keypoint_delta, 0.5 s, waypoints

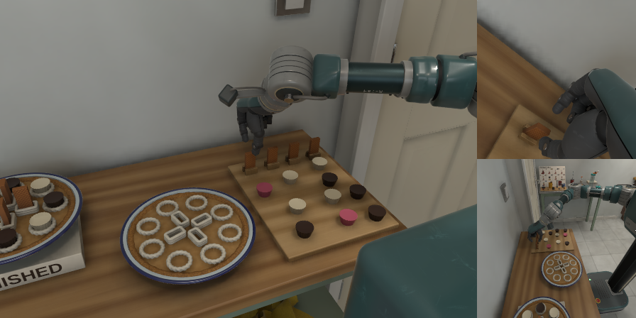R 26 443 719, -1 100 5, -40 -5 91, 20, tips 15 23 125, 15 71 125, 6 44 74, -10 40 66, -21 39 60. Base. Camera 528, 0 56 83, 100 0 0

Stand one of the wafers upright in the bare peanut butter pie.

R500516498496499509504501491t500507500i500496500m500500500r500500499l500500500
